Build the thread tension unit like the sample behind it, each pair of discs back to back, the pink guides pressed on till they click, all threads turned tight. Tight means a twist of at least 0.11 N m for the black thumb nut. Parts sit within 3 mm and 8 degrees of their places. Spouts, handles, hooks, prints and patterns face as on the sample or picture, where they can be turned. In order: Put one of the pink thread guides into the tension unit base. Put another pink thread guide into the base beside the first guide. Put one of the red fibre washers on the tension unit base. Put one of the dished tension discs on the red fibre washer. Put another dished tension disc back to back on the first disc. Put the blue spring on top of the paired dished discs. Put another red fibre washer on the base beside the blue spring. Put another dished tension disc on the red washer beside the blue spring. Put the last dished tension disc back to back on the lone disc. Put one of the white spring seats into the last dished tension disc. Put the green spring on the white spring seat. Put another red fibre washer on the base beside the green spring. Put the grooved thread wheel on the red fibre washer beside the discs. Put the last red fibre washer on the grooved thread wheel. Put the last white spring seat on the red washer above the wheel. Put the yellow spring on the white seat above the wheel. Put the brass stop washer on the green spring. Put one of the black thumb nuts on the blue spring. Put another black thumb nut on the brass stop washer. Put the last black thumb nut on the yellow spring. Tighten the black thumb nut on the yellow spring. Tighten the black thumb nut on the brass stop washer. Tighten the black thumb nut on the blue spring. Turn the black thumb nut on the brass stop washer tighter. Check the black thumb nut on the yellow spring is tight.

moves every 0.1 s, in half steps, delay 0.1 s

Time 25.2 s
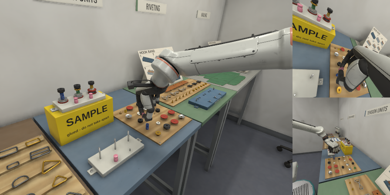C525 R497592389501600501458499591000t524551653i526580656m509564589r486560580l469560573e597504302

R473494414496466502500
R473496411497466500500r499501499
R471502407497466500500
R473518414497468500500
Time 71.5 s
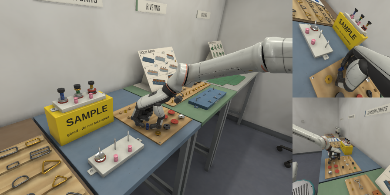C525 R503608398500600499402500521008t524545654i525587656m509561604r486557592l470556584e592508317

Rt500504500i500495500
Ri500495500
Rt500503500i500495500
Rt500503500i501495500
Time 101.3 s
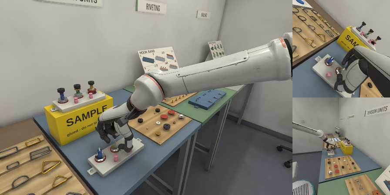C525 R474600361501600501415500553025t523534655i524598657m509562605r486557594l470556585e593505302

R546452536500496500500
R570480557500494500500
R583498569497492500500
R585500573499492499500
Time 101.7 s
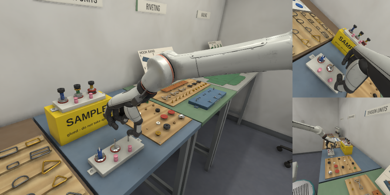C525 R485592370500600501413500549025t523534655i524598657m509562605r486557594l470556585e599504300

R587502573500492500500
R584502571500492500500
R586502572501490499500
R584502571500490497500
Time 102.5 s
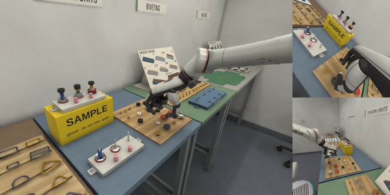C525 R522592402500600500407500536025t523534655i524598657m509562605r486557594l470556585e601505307

R583502569501492499500
R583504569500492497500
R574512561499494499500
R559520551499496499500
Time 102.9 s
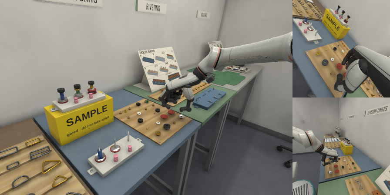C525 R540593418499600500405500531025t523534655i524598657m509562605r486557594l470556585e601507317

R539524532
R518524513501498499500
R504514501
R501506499
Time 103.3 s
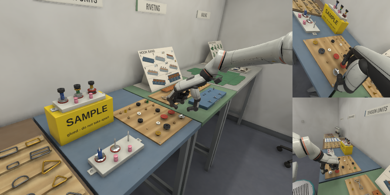C525 R547598424499600499404499528025t523534655i524598657m509562605r486557594l470556585e601508322

hold
hold
hold
hold
hold
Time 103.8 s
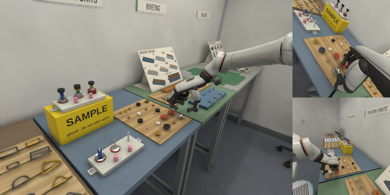C525 R547599424500600499404500529025t523534655i524598657m509562605r486557594l470556585e601508322

R499498499
hold
R500498497
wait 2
R498512496
R498524493
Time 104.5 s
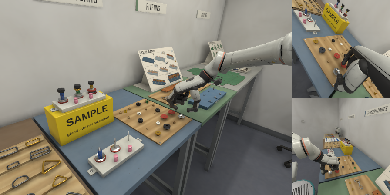C525 R546600424500600500404500529025t523534655i524598657m509562605r486557594l470556585e601508322

R498528493
R500526494
R500522497
R501514499
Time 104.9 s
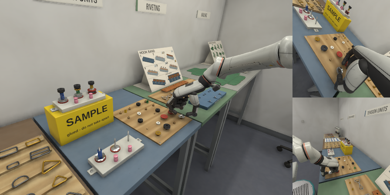C525 R546606423500600499404500529025t523534655i524598657m509562605r486557594l470556585e601508323

R501506499
hold
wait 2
Rt501506500i501495500
hold
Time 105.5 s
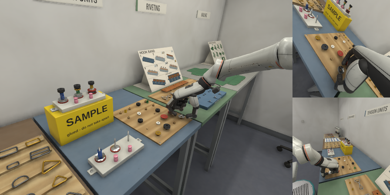C525 R546607423500600499404500529024t523534655i524598657m509562605r486557594l470556585e601509323

Ri501495500
Ri500495500
Rt500501500i500495500
Rt500501500
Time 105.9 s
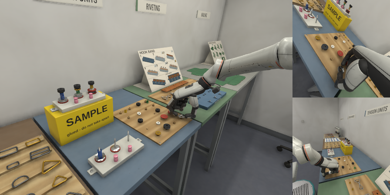C525 R546607423500600499404500529015t524540655i525592657m509562605r486557594l470556585e601509323

Rt500503500
Rt500504500
Rt500500499i500498499
Rt500502499i501495498m500500497r500500498l500500498
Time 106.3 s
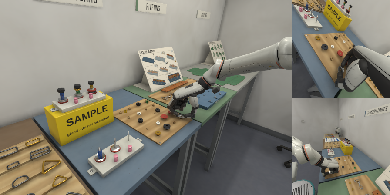C525 R546607423500600499404500529012t524542655i525590657m509562605r486557594l470556585e601509323

R500496500m500499495r500500496l500500496
R500488500t500503499r500500496
R500476497t500504499i500496499m500500495r500500496l501501496
R500462497t500505498i500495499m500500496r500500496l501501497
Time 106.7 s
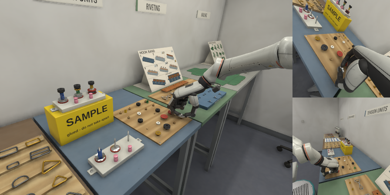C525 R546604423500600499404500529011t524542655i525588656m509561600r486557589l470556580e601508322

R492454490t501506498m500500496r500501496l501501497
R476452479500502500500t501505498i501495498m500500496r500501496l500501497
R454460461500506500500t501504499i501496498m500500496r500501496l500501497
R436478445500508497500t500503499m500501497l500501497
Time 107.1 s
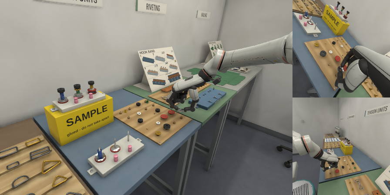C525 R541595418499600499405500531011t525542655i525588657m509561594r486558584l470558576e601507316

R424490435501508499500t500502499i500497499m500501500r499501499l500500499
R420494431500510500500i500498499m500501503r499501502l501499502
R424494432499512501500t500501499m500500504r500500504l501499504
R423496433500512503500m500500505r500500504l501499504
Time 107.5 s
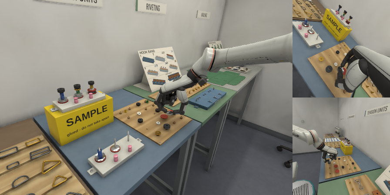C525 R524593404501600499408501538012t525542655i525588657m509562596r486559585l470557577e601505307

R423496433501512501500t500501500m500500504r500499504l501499503
R423496433501512501500i500499500m500500504r500499503l500499503
R423494433500512503500m500500503r500499503
R423494433500512503500
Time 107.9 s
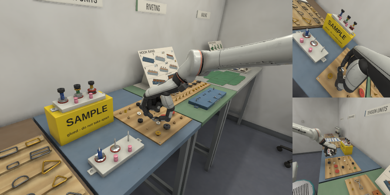C525 R507593389501600500412501547011t525542655i525588657m509562601r486557590l469556581e602504301

R421496432499512501500m500500502l501500501
R423494433499512501500r500500501l501500501
R423494433500512503500m500500502
R424496435500510503500r500500501l500500501
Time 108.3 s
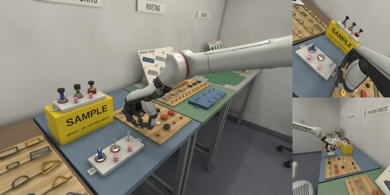C525 R490592375501600500416501555011t525542655i525588657m509561602r486557591l470556582e600504300

R430496440499508501500
R438496447499506501500
R454496459499506501500
R469498472
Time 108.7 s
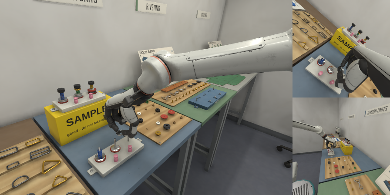C525 R476592363501600500419501559011t525542655i525588657m509561603r486557592l469556583e595505301

R484496485
R495498493r500500501
hold
hold
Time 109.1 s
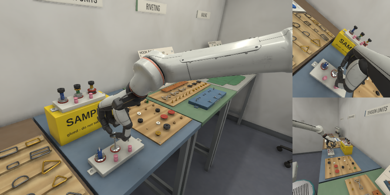C525 R474592361501600499420501560011t525542655i525588657m509561603r486557592l469556583e594505301

hold
hold
Rm500500501
R503500503
hold
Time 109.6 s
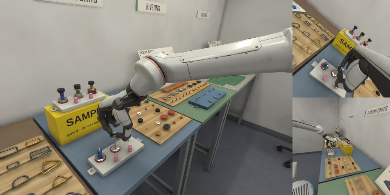C525 R474592361501600499420501559011t525542655i525588657m509561603r486557593l469556583e594505301

hold
hold
R503500500499500507500
R504504498496500513500
R506504500492500515500
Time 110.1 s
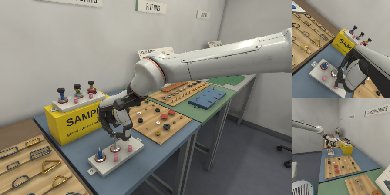C525 R474592361497600498420499559011t525542655i525588657m509561604r486557593l469556583e596505301

R504504501494500513500
R503506503
R501508499
R501510499499500501500
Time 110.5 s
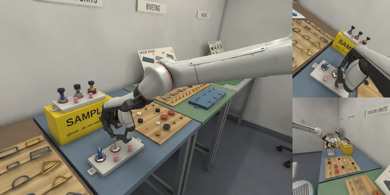C525 R474594361490599495420495560011t525542655i525588657m509561604r486557593l469556583e597504300

R503512500
R501512501
R500512500
R501518499
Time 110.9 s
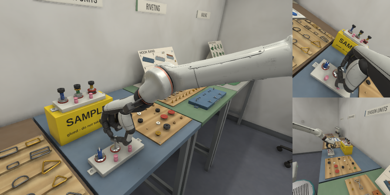C525 R474596361490599495420495560011t525542655i525588657m509561604r486557593l469556583e596505301

R503522500
R503522500
R503522500
R500518500
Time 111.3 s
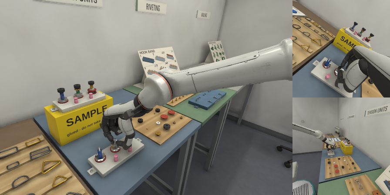C525 R474602361490599495420495560011t525542655i525588657m509561604r486557593l469556583e595505301

R500514500
hold
R503502500
hold
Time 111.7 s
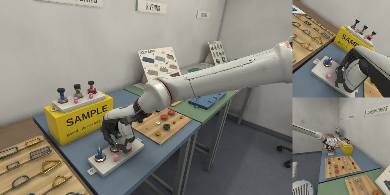C525 R474604361490599495420495560011t525542655i525588657m509561604r486557593l469556583e594505302

R503498500
hold
hold
Rt499500500i500499500
Rt500499500i500499500
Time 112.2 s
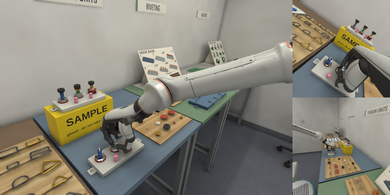C525 R474604361490599495420495560011t525542655i525588657m509561604r486557593l469556583e594505302

Ri500501500
Rt501498500i500502500
Rt500495500i499507499
Rt499495500i499508499m500500501r500500501l500500501
